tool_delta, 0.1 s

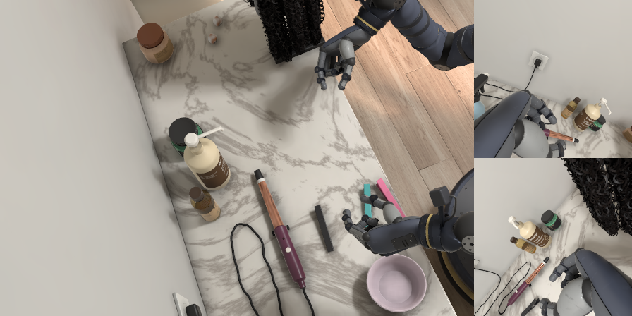R -17 1126 657, -20 33 -92, -85 42 33, 17, tips 16 23 123, 16 67 124, 6 44 73, -10 40 65, -21 39 59. L 11 1059 345, -52 46 72, 80 -5 60, 16, tips 15 -24 123, 16 -66 124, 6 -43 73, -10 -40 65, -22 -39 59. Camera 1338, -19 90 40, 98 20 0

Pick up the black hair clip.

R497499527505493510503t499494501i499509501m500500501r500500501l500500501 L472492531494489507484t501482496i501514496m500500498r500499498l500499498
